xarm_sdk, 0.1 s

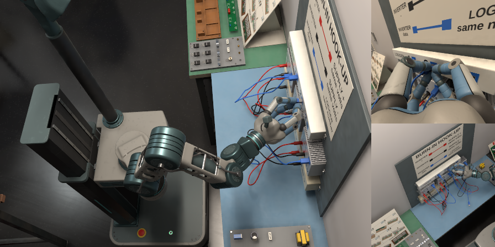R 636 44 318, 75 66 1, 44 -48 -76, 6, tips 0 -18 154, 10 0 151, 0 7 150, -15 0 153. Base. Camera 469 -579 1377, -15 48 -87, 99 3 -16
arm.set_servo_cartesian([635.8, 44.3, 317.6, -89.0, -40.7, -49.5])
arm.set_gripper_position(34)
arm.move_thumb(0.0, -18.4, 154.0)
arm.move_index(9.6, 0.0, 150.7)
arm.move_middle(0.0, 7.0, 149.7)
arm.move_ring(-14.8, 0.0, 153.1)
base.move(0.0, 0.0, 0.0)

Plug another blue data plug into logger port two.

arm.set_servo_cartesian([638.7, 44.2, 317.5, -89.0, -40.6, -49.9])
arm.set_gripper_position(0)
arm.move_thumb(0.0, 5.5, 139.1)
arm.move_index(-18.4, 0.0, 128.6)
arm.move_middle(0.0, -18.9, 128.7)
arm.move_ring(18.9, 0.0, 126.3)
